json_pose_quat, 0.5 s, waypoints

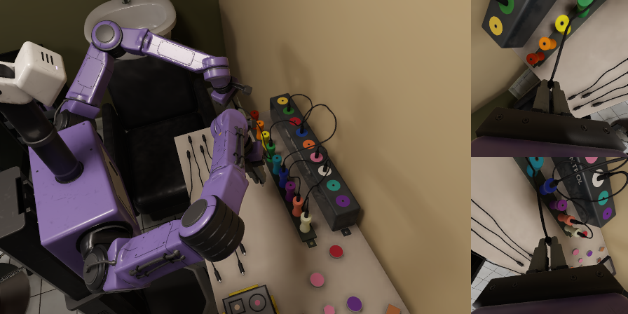R 495 -119 190, 25 -21 -94, 77 -54 33, 11. L 570 206 178, 24 14 -96, -87 -41 -28, 10. Base. Camera 240 -655 1006, 22 60 -77, 89 -45 -10
{"right": {"position": [0.495, -0.119, 0.190], "rotation": [0.155, 0.876, 0.453, 0.063], "gripper": 0.011}, "left": {"position": [0.570, 0.206, 0.178], "rotation": [0.127, -0.836, 0.530, -0.065], "gripper": 0.010}, "base": [0.000, 0.000, 0.000]}

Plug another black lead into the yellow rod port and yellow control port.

{"right": {"position": [0.579, 0.006, 0.221], "rotation": [0.035, 0.933, 0.224, 0.278], "gripper": 0.000}, "left": {"position": [0.676, 0.210, 0.220], "rotation": [-0.007, -0.905, 0.330, -0.269], "gripper": 0.000}}
